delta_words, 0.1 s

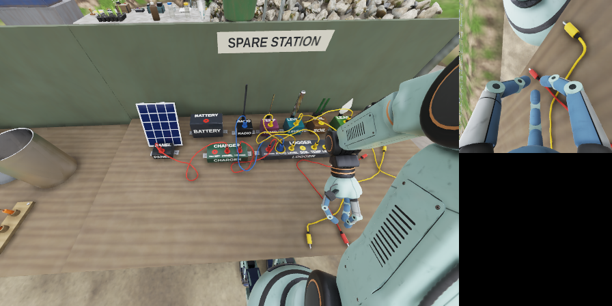R 362 525 112, 11 70 -71, -11 72 69, 20, tips 0 -18 147, 15 9 146, -16 9 147. Base. Head -3 54. Camera 581, 0 81 58, 100 0 0

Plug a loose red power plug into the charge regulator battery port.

R right 3 down 9 near 1 tipaway 0 close 1t500501500i500501500m500500500 B500500500 E500499
